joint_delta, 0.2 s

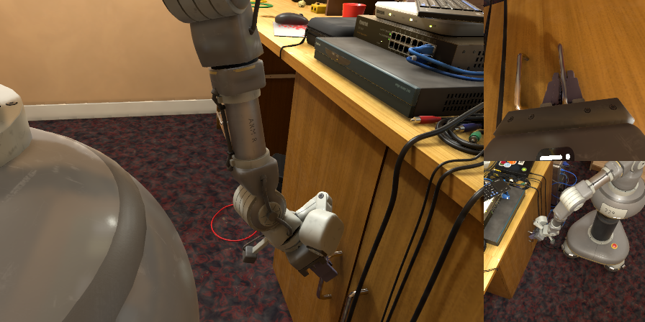R joints 36 101 -14 79 44 -30 16, 286 -441 412, -1 -65 -76, 100 -1 0, 14. Torso joints 32. Camera -159 -157 929, 84 -20 -50, -21 -98 4

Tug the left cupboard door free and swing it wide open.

R445496515524627496478486
